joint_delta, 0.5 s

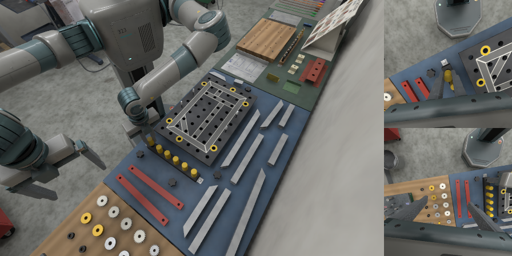R joints 115 60 -98 93 -76 103 -146, 586 -438 259, 0 0 -100, 0 100 0, 128. L joints 104 -11 -107 88 105 -72 94, 488 -198 68, 0 1 -100, 0 100 1, 23. Torso joints 672. Base. Camera 899 -263 755, -44 30 -85, 60 80 -2

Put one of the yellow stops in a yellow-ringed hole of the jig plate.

L573591542636538480538489 B500500500
